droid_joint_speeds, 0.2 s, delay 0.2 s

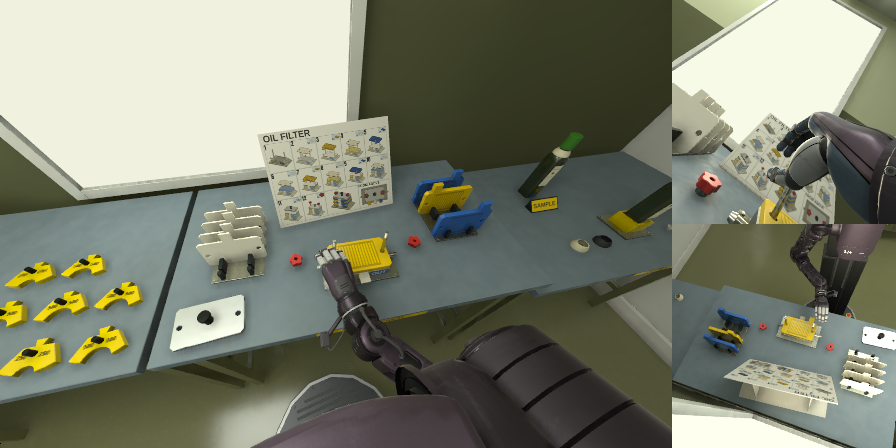R joints -23 23 -26 130 -74 -29 80, 395 -89 120, 84 11 -53, 53 5 85, 22, tips 13 22 105, 17 57 105, 3 57 106, -10 57 102, -23 59 91. Torso joints 734. Base. Head -20 50. Camera 121 -28 601, 60 -22 -77, -34 -94 0

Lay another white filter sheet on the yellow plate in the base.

[0.94, -0.10, -0.71, -0.06, 1.20, -0.89, -0.61, 0.72, 0.000, 0.000, 0.000, 0.000, 0.000, 0.000, 0.000, 0.000, 0.000, 0.000, 0.000, 0.000, 0.000, 0.000, 0.000, 0.003, 0.000, 0.000, 0.00, 0.00, 0.00]
